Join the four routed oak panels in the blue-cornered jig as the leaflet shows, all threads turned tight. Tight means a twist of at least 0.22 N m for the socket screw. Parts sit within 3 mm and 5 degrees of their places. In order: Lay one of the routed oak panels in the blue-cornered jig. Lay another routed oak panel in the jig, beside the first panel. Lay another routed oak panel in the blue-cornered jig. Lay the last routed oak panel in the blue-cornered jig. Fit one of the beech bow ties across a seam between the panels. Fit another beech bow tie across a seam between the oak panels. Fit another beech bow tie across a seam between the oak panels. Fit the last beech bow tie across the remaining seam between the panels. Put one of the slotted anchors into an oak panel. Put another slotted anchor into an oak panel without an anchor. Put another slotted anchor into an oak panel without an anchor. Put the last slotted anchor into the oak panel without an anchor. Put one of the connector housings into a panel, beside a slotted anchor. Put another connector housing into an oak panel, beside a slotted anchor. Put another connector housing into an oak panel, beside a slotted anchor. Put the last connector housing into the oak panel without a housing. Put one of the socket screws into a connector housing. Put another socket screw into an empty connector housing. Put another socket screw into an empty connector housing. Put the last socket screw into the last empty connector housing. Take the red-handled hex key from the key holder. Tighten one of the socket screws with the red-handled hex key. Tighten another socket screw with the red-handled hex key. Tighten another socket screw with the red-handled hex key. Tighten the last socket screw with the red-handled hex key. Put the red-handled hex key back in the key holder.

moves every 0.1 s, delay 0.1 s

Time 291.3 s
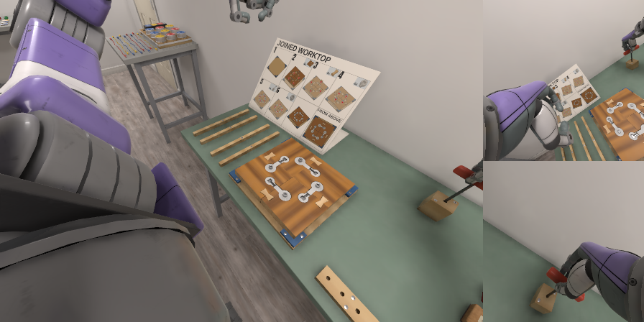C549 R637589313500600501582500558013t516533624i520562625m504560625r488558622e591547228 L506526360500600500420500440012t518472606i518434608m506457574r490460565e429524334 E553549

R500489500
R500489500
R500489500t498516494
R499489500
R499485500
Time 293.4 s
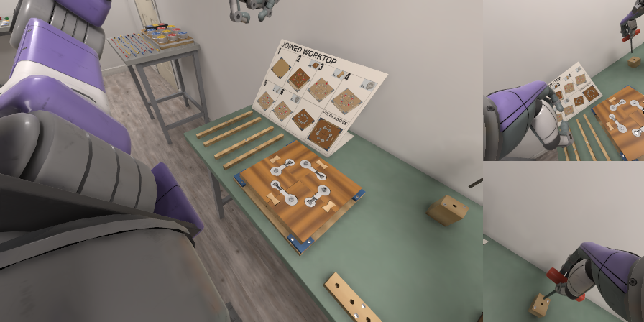C549 R637565313500600501582500558013t515533624i520561625m504560625r487558622e592535229 L506526360500600500420500440012t518472606i518434608m506457574r490460565e430524334 E553549

B495526499
B494528499
B494530500
B494533500
B493535500
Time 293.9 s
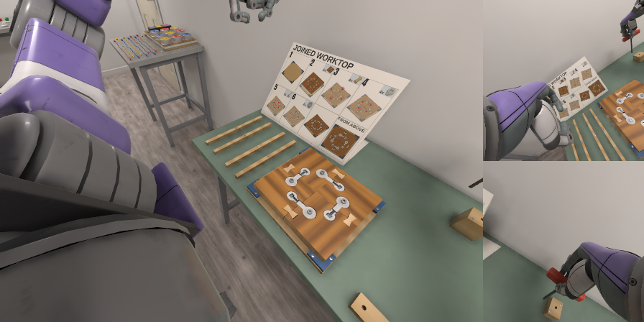C549 R637565312500600501582500558013t515533624i520561625m504560625r487558622e593535229 L506526360500600500420500440012t518472606i518434608m506457574r490460565e430524334 E553549

B493536499
B493537499
B493538500
B492538500
B492538500
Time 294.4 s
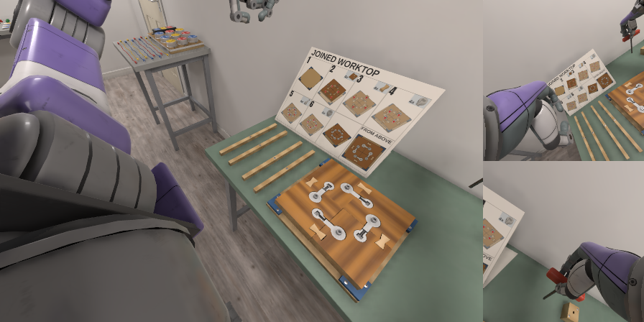C549 R637565312500600501582500558013t515533624i520561625m504560625r487558622e593535228 L506526360500600500420500440012t518472606i518434608m506457574r490460565e430524333 E553549

B493539499
B493538499
B493538500
B493537500
L499500500 B493534500
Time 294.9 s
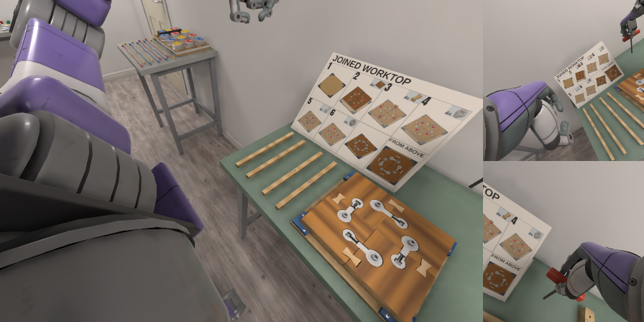C549 R637565312500600500582500558013t515533624i520561625m504560625r487558622e593535228 L506526360500600500420500440012t518472606i518434608m506457574r490460565e430524333 E553549

B493533499
B494530499
B495527500
B496525500
B496523500
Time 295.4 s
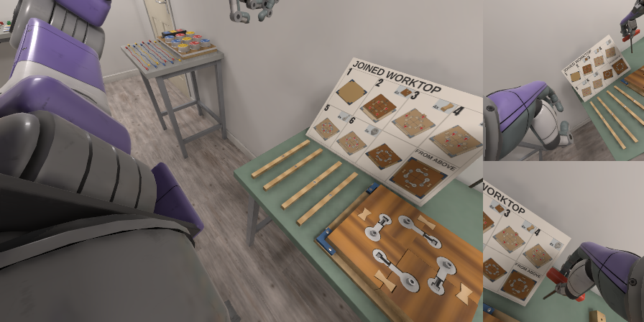C549 R637565312500600500582500558013t515533624i520561625m504560625r487558622e592535228 L506526360500600500420500440012t518472606i518434608m506457574r490460565e430524333 E553549

B496520500
B497516500
B497512500
B498509500
B499505500
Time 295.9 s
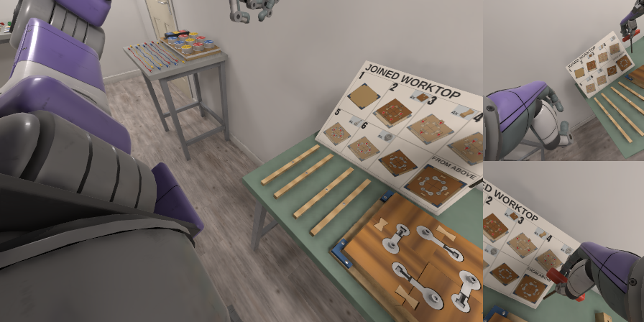C549 R637565312500600500582500558013t515533624i520561625m504560625r487558622e592535229 L505526360500600500420500440012t518472606i518434608m506457574r490460565e429524334 E553549

hold
hold
R500500498
R497499495500498500500
R492499491500496500500
